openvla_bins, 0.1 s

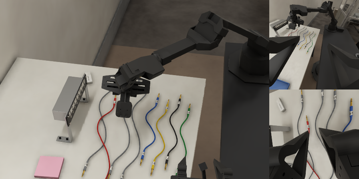R -35 12 1492, -8 30 95, 99 11 5, 24. L 150 170 1031, 0 -44 90, 99 9 4, 66. Camera 1130, -5 -72 -70

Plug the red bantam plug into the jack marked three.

127 129 130 133 126 124 93 128 128 128 128 128 128 255
